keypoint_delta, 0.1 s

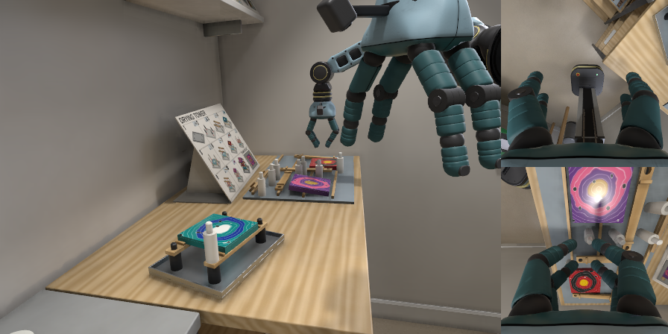R 222 230 1104, -1 100 -1, -96 0 27, 20, tips 18 -18 131, 19 18 131, -19 18 131, -19 -18 131. L 143 70 314, 0 100 0, -34 0 94, 112, tips 19 66 131, 19 -66 131, -19 -66 131, -19 66 131. Base. Camera 372, -2 26 96, 100 6 0

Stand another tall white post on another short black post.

R530515551506500500497500503t500500500i500500500m500501500r500499501 L500500500 B500500500
